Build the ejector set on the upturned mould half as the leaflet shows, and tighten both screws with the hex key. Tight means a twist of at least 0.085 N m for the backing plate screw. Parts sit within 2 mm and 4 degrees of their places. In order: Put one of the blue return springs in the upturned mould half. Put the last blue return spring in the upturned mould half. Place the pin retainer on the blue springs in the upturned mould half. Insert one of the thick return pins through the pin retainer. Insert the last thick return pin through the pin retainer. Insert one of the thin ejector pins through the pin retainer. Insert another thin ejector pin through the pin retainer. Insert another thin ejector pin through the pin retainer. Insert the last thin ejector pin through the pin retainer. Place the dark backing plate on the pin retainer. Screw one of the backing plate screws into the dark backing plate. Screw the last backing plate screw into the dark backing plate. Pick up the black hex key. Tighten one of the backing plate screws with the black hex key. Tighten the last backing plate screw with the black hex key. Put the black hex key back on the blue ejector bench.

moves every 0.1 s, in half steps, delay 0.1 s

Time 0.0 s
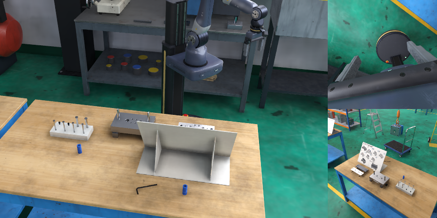C534 R630712715500600500420500440110e572631772

hold
R498500499 B501498497
B503492489
B506483478
R497498498 B509475467
B511467457
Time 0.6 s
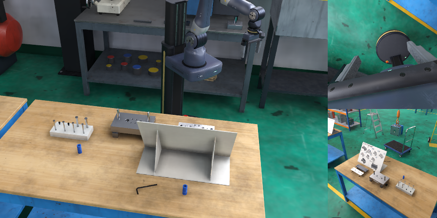C534 R621712704500600500416500445110e566631765

B512461449
B514455441
B516450433
R497500498 B517446428
B517444426
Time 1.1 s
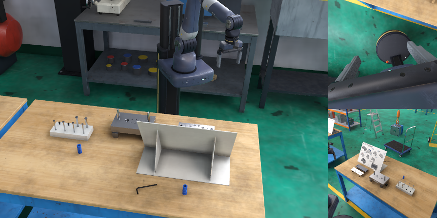C534 R580712669500600500406500466110e542631741

B518440422
B518440422
B518441423
B517445427
B516448431
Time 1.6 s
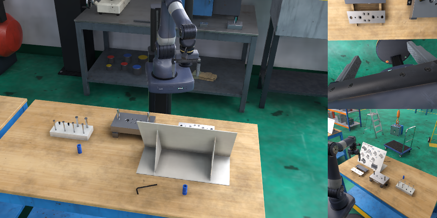C534 R519712640500600500400500495110e503631720

B515453437
B513457444
B511465454
B510472462
B507481474
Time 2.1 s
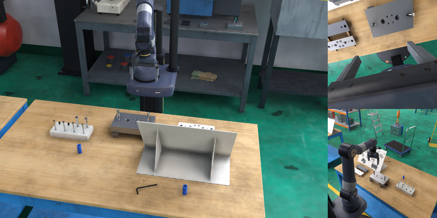C534 R474712631500600500401500515110e475631713

B504489485
hold
hold
R487506490498484499496 B500500500
R470514476497466496488
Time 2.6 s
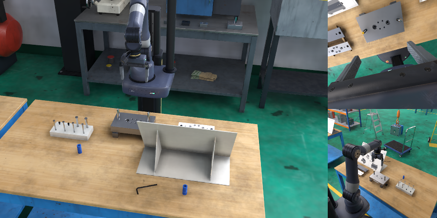C534 R468712630500600499401500516110e471631712

R451522461495448493500
R439528449493434492490
R429532442491424492500
R426534440488418493490
R428532441487418495500
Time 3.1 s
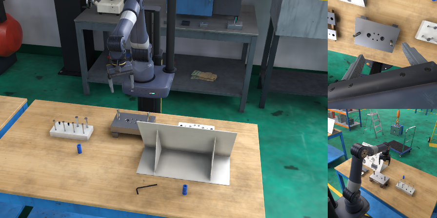C534 R450720615509599495413506451080e463637697

R428534441484418496490
R428534441481420496500
R426534440480418498490
R426532440480418498500
R428532441478420499490
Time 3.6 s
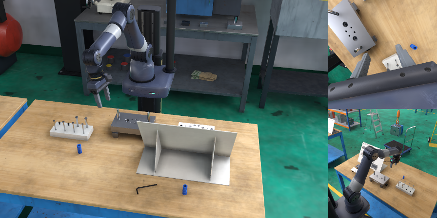C534 R430730598519598491473496404061e450649679

R426534440475418500500
R428532441475420500491
R429532442475424500500
R435530445474430501497
R454522460478448502500
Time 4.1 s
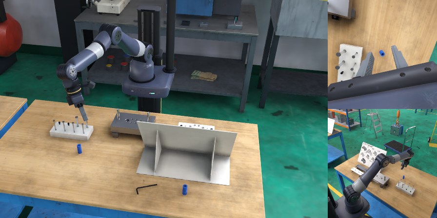C534 R412738583527595486538476411041e437667667

R469514473486464501500
R484504488492482502500
R497500498
hold
hold
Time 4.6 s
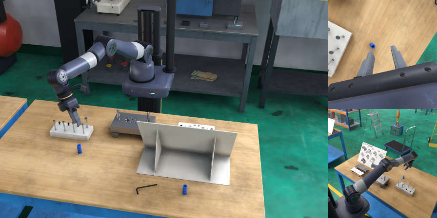C534 R406741578529594484558469424040e431681661

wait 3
R501496503
hold
R501498503
hold
hold
R499516502504500505500
R496536503507502513500
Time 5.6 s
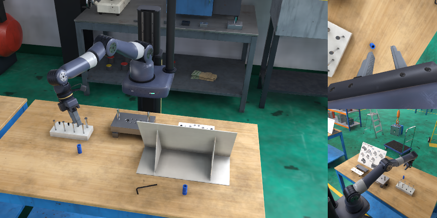C534 R406741578529594484558470424040e431681661

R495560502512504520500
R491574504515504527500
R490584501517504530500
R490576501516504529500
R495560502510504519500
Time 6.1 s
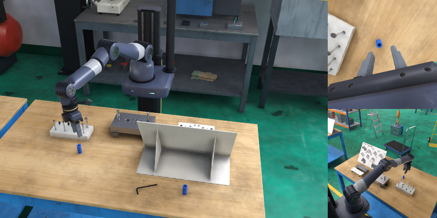C534 R404760578507600497559493419040e436688655

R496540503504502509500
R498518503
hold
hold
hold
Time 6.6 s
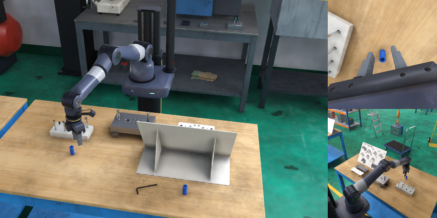C534 R403768579500600500558500419040e436690654

R486498497497500505500
R471498490493500512500
R458498485487500518500
R450498483484500521500
R457498487487500518500
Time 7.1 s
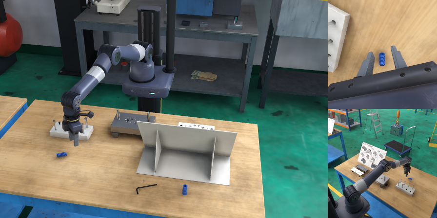C534 R397767576492600494558500419040e436689654

R467496489489500515500
R484496496
R496498500
hold
hold
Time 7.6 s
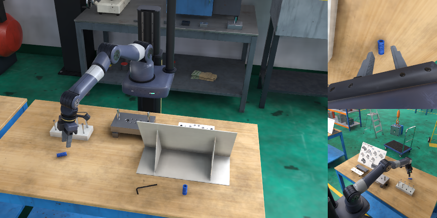C534 R390767573482598487558500419040e435688655

R495506502493510517503
R487514499486518533497
R483516497478524547500
R480518495473528556500
R487516495472524549500
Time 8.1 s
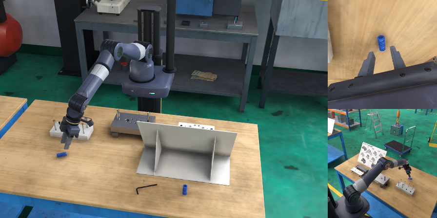C534 R387770573460590482547504412037e440683655

R490512497477518537500
R494506499485510523500
R500500500495502509503
hold
R499498502500500500497
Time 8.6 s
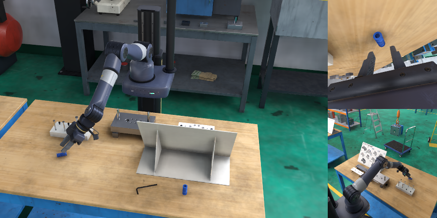C534 R385773572433571476534500406040e446684653

hold
hold
R497512501
R494526499
R494528499500502500500
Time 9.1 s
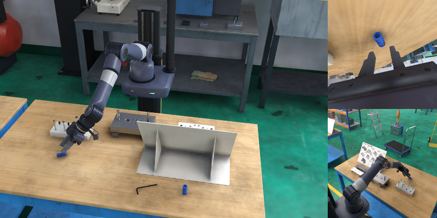C534 R385774572433571476534500406036e445685653

R496522503
R499518502
R499518502
R501520503
R501516503
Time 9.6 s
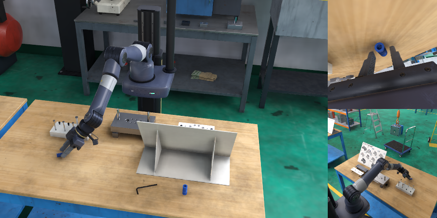C534 R384782571433571476533500406036e444691651

hold
R499506502
hold
hold
R499506502500500500465
hold
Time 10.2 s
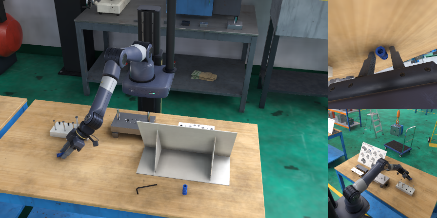C534 R384782571433570476534499406030e444692650

hold
hold
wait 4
R500490504
R500476504
R499460502
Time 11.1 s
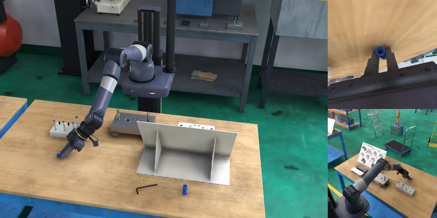C534 R384781571433570476534500406019e445690651

R499450502
R501434503501500498500
R504420505499502497500
R512418511494504494500
R522426517487508490500
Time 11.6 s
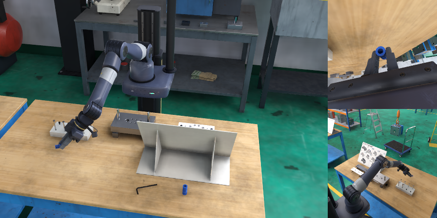C534 R384765572434571476533499405019e446678656

R535436524479512484500
R544450532476516477500
R555462540468522471500
R565474548464530466500
R573488553460534461500
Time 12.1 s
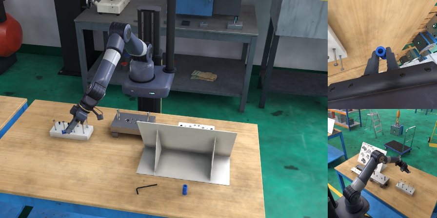C534 R395751579443576469518474405019e450662666

R582496558455540454500
R588500563455544449500
R586500563458544449500
R586500563459546447500
R586498563461548443500
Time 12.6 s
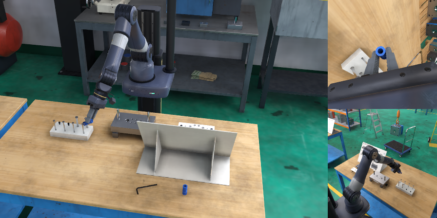C534 R419750596465581452460441430019e458644685

R588498563464550441500
R588500563465550439500
R589500562468548438500
R586500560472546440500
R580506557477542443500
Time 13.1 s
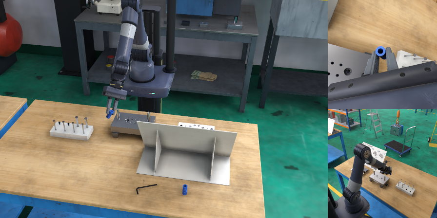C534 R443749613484577438409464480019e464636700

R574514551479536447500
R554524535488524461500
R531534522493514475500
R516538509497508489500
R507534504
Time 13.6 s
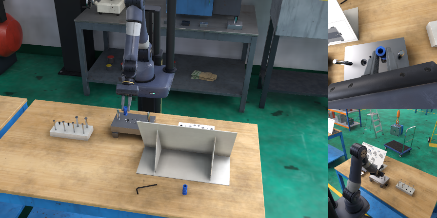C534 R457755624494572431400499507019e466636697

R501520503
hold
hold
hold
hold
R500500500498500499500
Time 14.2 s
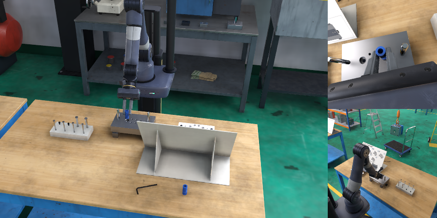C534 R458759624494572431400499508019e465638694

R498500499
hold
hold
R499500502
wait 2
R500508500
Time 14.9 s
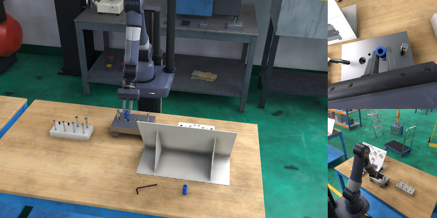C534 R457759624494571430400500508019e465638694

R500518500
R498518499
R500514500
R499512502
R501514503
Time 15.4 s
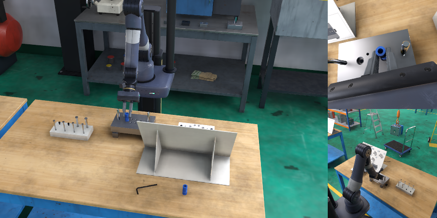C534 R457762623494571430400500508019e465640689

R499516502
hold
R499514502
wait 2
R499508502
R499506502
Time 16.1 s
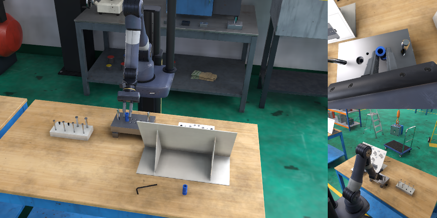C534 R457763623494570429400500508019e464641688

R498504503
R500504504504500500500
hold
hold
R500500504
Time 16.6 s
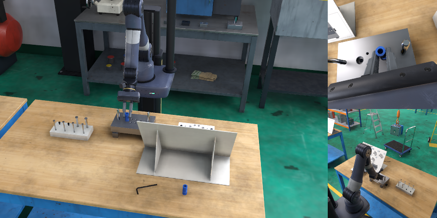C534 R457763623494571430400500508019e464641689

R498498503
hold
R500498500
hold
hold
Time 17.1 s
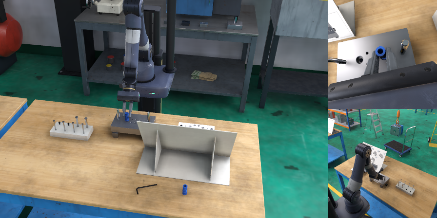C534 R457763624494572431400500508019e465640690

R499504502
R499506502
R499506502
hold
hold
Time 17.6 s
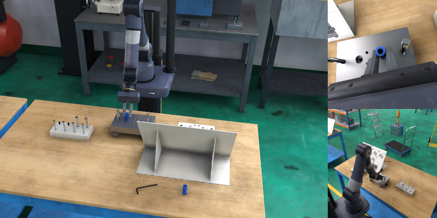C534 R457764624494572431400500508019e464641688

hold
R500502500
R500506500
hold
hold
hold
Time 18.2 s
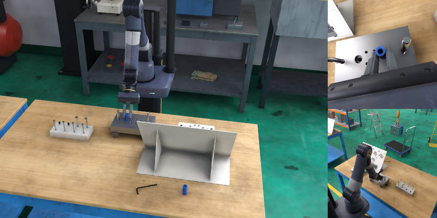C534 R457765624494572431400500508019e464641687

R499500502500500500514
hold
hold
hold
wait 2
R501486514
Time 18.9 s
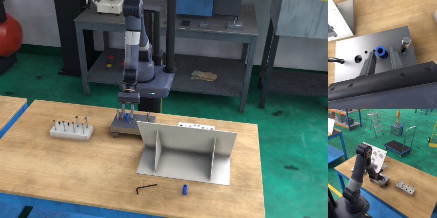C534 R457765624494572431400500508033e464641687

R502472529
R501464539506500501500
R498462545517502503505
R497464546529504502500
R498470549541506500500
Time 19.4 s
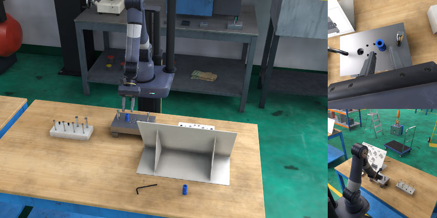C534 R458757633493577437400498509038e467633705

R498470552548508497500
R499468555551508494500
R499466555555508492500
R501468551553508488505
R501474542545508489500
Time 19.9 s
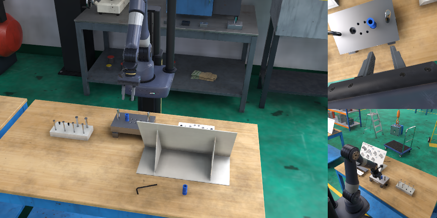C534 R457748647494598479401497514038e469630718

R501480531535506490500
R500490516520502493497
hold
hold
hold
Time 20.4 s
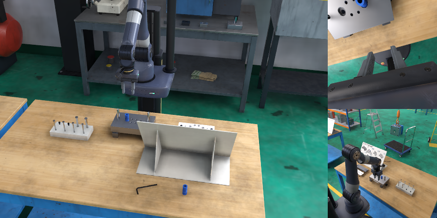C534 R458745653500600500401500517040e469631716

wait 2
B500501500
B499504499
B498510498
B497515497
B496520496
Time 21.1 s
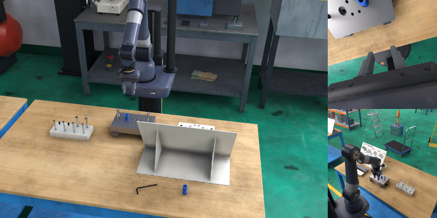C534 R460745653500600500402500517040e472631716

B496525494
B495529493
B494533493
B493538492
B492543491
